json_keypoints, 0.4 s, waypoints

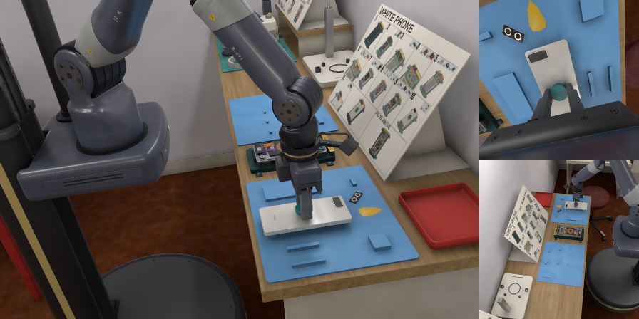R 443 -250 45, 1 0 -100, 1 -100 0, 30. Base. Camera 316 -914 593, 2 85 -53, 99 -10 -12
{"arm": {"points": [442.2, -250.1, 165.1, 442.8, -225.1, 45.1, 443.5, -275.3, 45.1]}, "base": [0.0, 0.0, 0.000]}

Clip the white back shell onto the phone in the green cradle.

{"arm": {"points": [446.9, -194.6, 200.5, 447.6, -172.5, 80.5, 448.1, -217.0, 80.5]}, "base": [0.0, -0.1, 0.000]}
